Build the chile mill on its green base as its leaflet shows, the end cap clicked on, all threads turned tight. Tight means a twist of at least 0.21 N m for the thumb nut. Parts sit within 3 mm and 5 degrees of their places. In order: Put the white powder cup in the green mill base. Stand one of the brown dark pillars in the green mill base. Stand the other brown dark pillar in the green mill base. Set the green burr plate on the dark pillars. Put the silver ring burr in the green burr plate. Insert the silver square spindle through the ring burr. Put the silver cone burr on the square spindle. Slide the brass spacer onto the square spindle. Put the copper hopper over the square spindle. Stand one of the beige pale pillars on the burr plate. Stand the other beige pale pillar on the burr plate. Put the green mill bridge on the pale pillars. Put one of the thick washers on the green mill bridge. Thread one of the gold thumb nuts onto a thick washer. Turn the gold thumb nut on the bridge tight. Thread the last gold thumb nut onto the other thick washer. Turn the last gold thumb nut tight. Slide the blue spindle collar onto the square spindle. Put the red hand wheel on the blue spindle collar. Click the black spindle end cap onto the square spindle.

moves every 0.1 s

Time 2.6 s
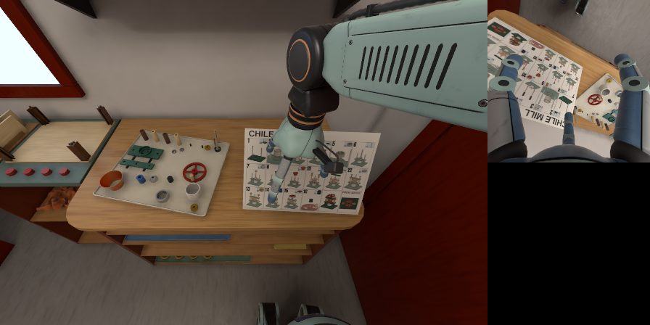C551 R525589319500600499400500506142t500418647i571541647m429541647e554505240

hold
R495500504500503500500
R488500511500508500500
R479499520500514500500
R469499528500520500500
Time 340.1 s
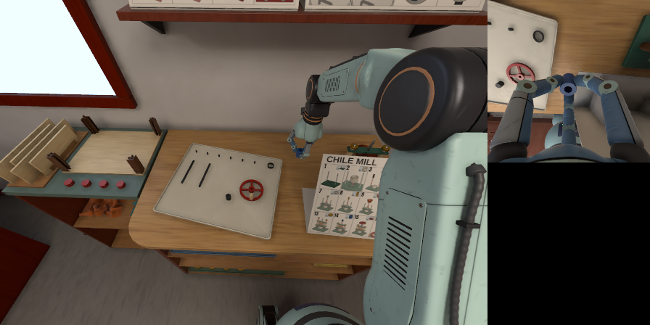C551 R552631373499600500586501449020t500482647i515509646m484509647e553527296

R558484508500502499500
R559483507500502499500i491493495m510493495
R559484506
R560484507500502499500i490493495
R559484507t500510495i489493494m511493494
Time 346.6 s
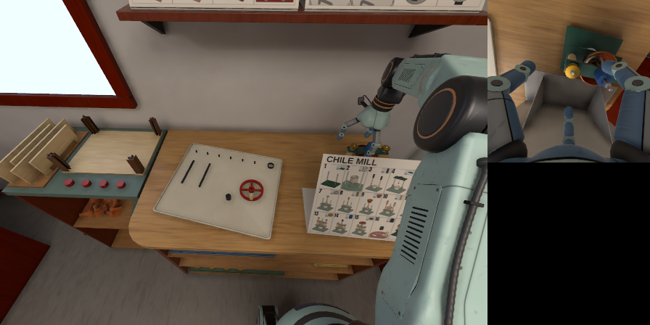C551 R602626380498600498594501465111t500436646i555532647m445532647e575538302

R444516494501479500500
R444516494500478501500
R445516494500478501500
R444516494500479500500
R445516493501479500500
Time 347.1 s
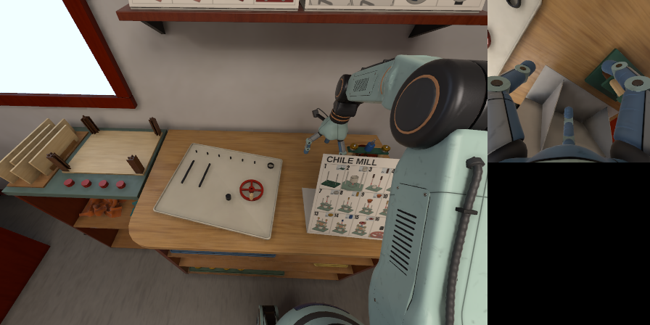C551 R572635376499600498600501505111t500436646i555532647m445532647e561532300

R445516493501479500500
R445516492500479501500
R445516492500479501500
R446516491501479500500
R446516489501479500500
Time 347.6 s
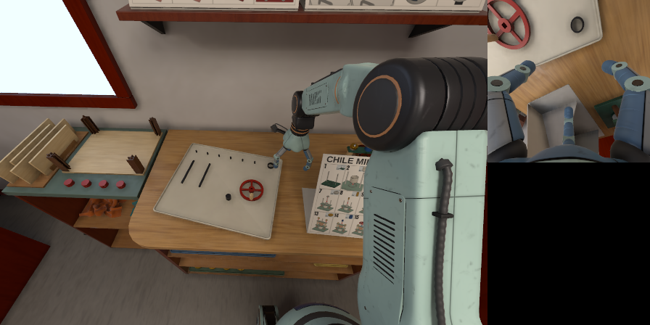C551 R545642372499600499591501541111t500436646i555532647m445532647e548531300

R446517486500478500500
R447517483500478500500
R451516480500479501500
R458514475500481501500
R468512477500485500500
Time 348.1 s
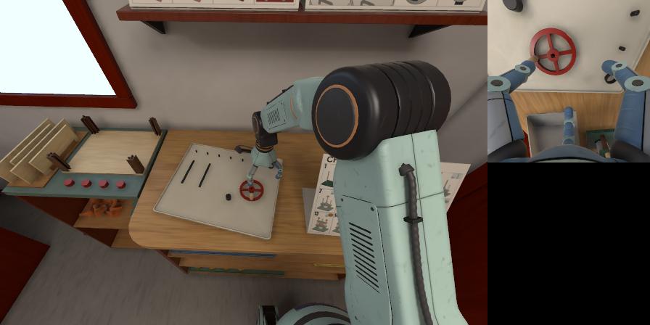C551 R514652361500600500565500576111t500436646i555532647m445532647e536532299

R478509483500489500500
R487506490500494501500
R496502496500498501500
hold
R500500500500500500500
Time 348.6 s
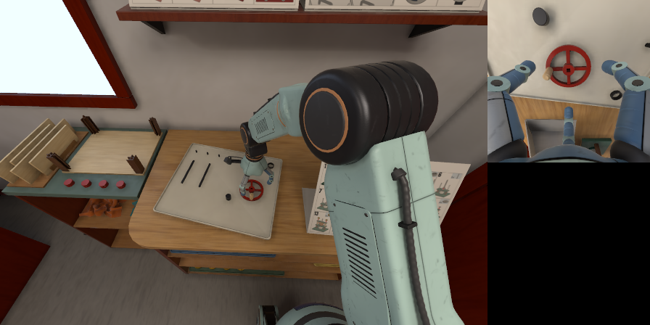C551 R508655356500600500556500583111t500436646i555532647m445532647e532532298

hold
hold
R499509500
R499519500
R499524500
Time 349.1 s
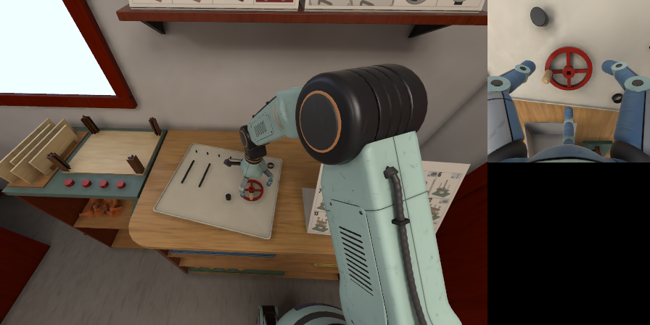C551 R508659356500600500556500583111t500436646i555532647m445532647e531534300

R500525500
R500523500
R500519500
R500511500
hold
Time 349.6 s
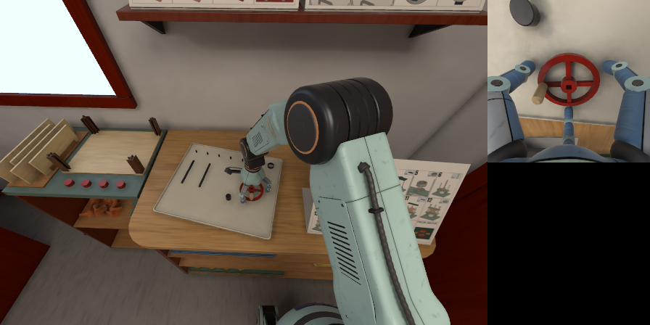C551 R508670356500600500557500583112t500436646i555532647m445532646e529540304

R500501500
hold
Rt500509500i495497500m506497500
Ri490495500m510495500
Rt500506500
Rt500502500i495498500m505497500
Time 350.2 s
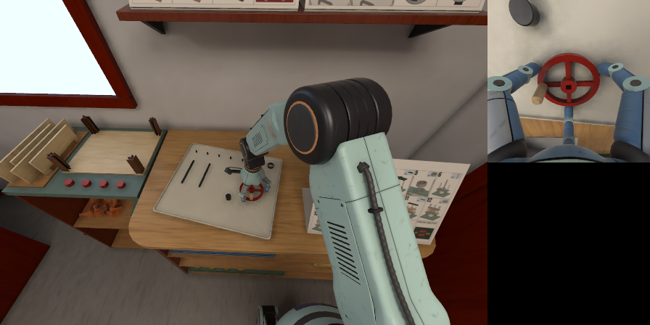C551 R508670356500600500556500583098t500443646i549528646m450529646e529540305

Ri499500500m504497500
Rm501499500
Rt500503500
Rt500504500
Rt500503500i495497500m506497500
Rt500508500i487492499m514492500
Rt500514499i479488498m522487498
Rt500516499i478487497m524487497
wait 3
R500499500
R499498500
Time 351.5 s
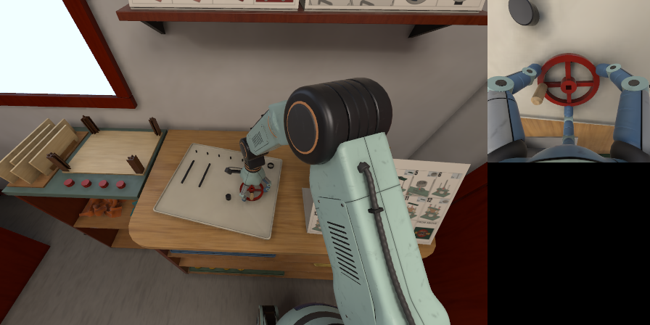C551 R508670356500600500556500583093t500446647i547526646m452527646e529540305

R500494500
R500491500
R500489499i478489497
R500488500
R500492500
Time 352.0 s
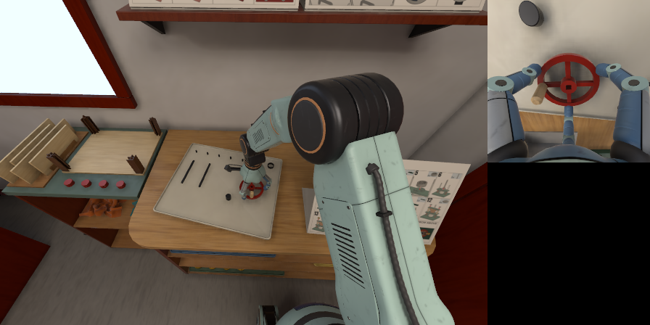C551 R508665356500600500556500583093t500446647i547526646m452527646e530537302

hold
hold
hold
R504492503500498500500
R511484506500495500500
R522479513500491500500
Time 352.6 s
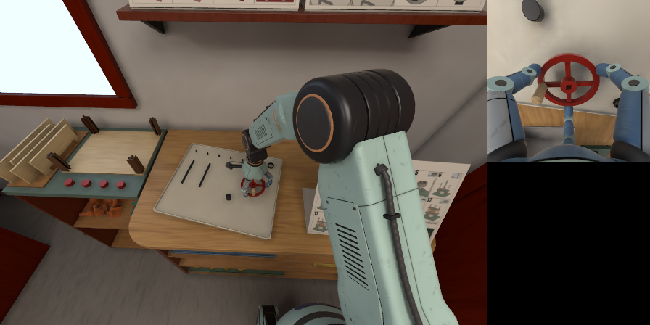C551 R510661357500600500553500585093t500446647i547527646m452527646e532535301

R534478520500487500500
R541477524500484500500
R545477526500482499500i477490497
R548477523500481499500
R549477520500480499500
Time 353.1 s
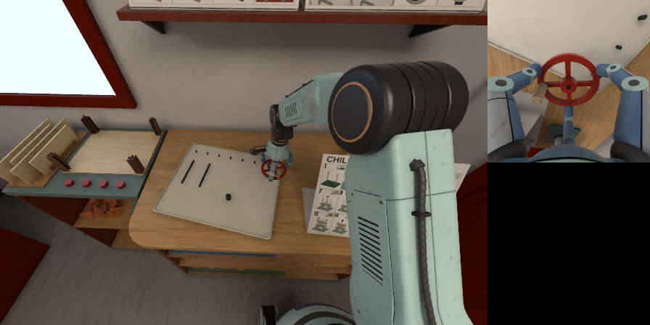C551 R532649370500600500525500597093t500446647i547527646m452527646e544533301

R550477516500480500500
R551477514500481500500
R552478511500481499500
R552478509500481499500
R553477507500481499500
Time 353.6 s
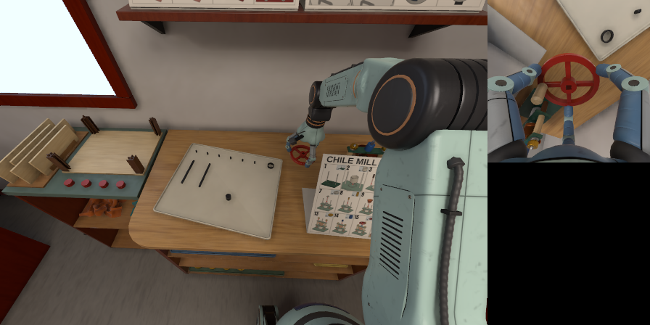C551 R560636377499600500489500599093t500446647i547527646m452527646e556532301

R553477506500480499500
R553478505500480499500
R553478504500481500500
R553478503500481500500
R554478503500481499500
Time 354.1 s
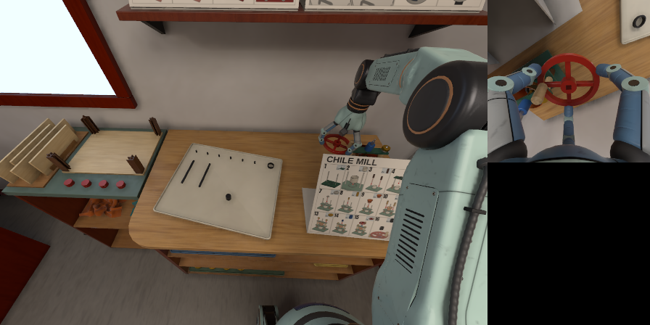C551 R589624380499600500454500589093t500446647i547527646m452527646e569533300

R552478503500482499500
R551479503500482499500
R549480502500483500500
R544484502500484500500
R531491502500488499500
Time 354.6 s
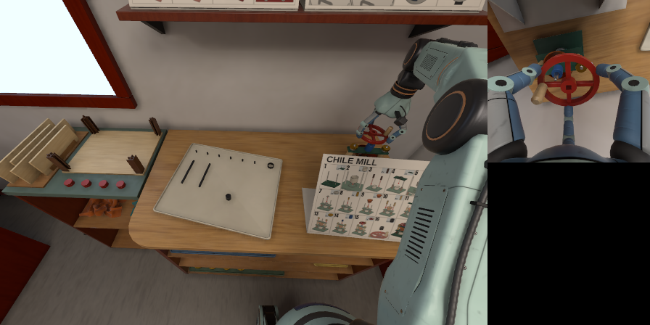C551 R616613381498600500427499569093t500446647i547527646m452527646e581540303

R519498501500493499500
R508500501
hold
hold
hold
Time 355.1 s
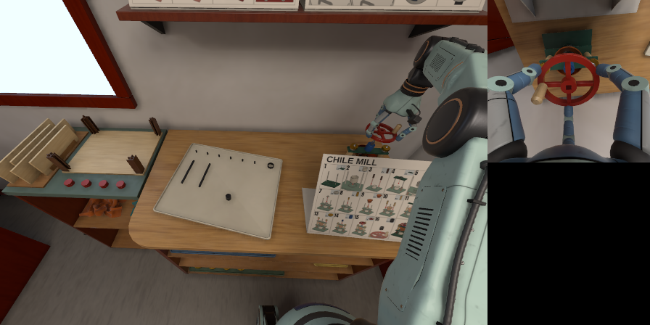C551 R621613382499600500423500564093t500446647i547527646m452527646e584543304

R500505500500499499500
R499510500500498499500
R499512500
R500511500
R500507500m523489497
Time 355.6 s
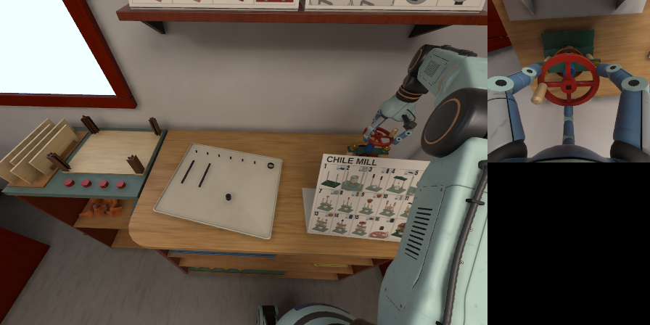C551 R621618382500600500422500562093t500446647i547527646m452527646e584544304

hold
hold
hold
R500502500501500501500
R501504500
R501505500
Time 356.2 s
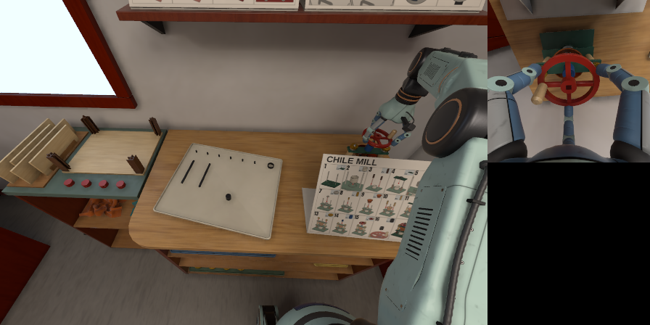C551 R621619382499600500422499562093t500446647i547527646m452527646e584544304

R500505500
R500505500
R500506500
R500508500
R500509500500499500500
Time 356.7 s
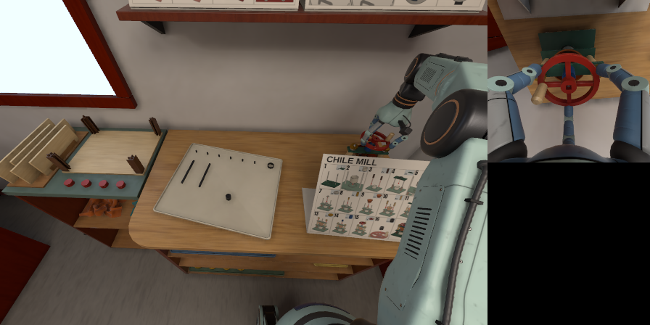C551 R621623382499600500422499562093t500446647i547527646m452527646e584544304

R500510499500497500500
R500511499500496500500
R500507500
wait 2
Rt500512499i483492499m518492499
Rt500504500i494497500m506497500
Rt500499500i501501500m499500500
Rt500497500i503501500m497501500
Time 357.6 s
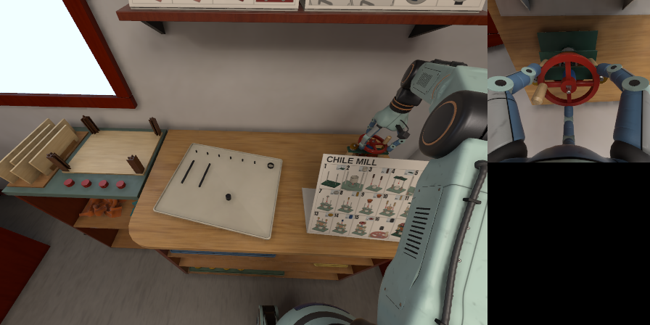C551 R621627382499600500419499559095t500445647i548528646m451528646e584545305

Rt500495500i504502500m496502500
Rt500493500i506504500m495503500
Rt500495500i504503500
Rt500498500m498501500
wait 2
R500499500
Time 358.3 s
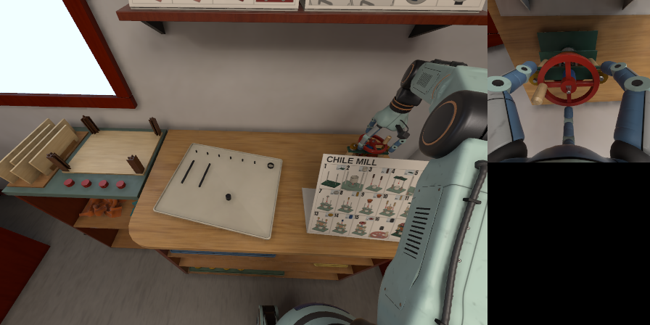C551 R621627382499600500419499559108t500438647i554531647m446531646e584545305

R500489500
R500478500m501500500
R500475500
R500478500
R500486500
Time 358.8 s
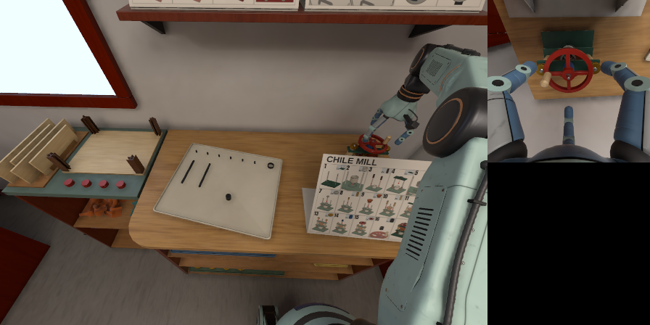C551 R621617382499600500419499559108t500438647i554531647m446531646e584543304

hold
hold
R500500500
R498499500t500506500i495497500m506497500
R491495499t500512500i490494500m511494500
R481492499500501500500i489494500m511494500
